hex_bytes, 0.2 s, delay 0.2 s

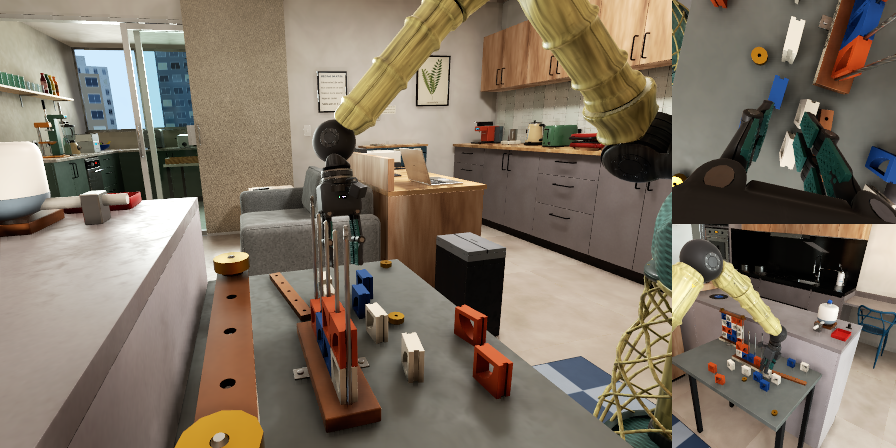R 9 246 715, 6 97 -24, -97 0 -25, 38. Base. Camera 350, -1 24 97, 100 3 0

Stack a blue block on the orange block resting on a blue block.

7D575F86B80D774805A98800800800
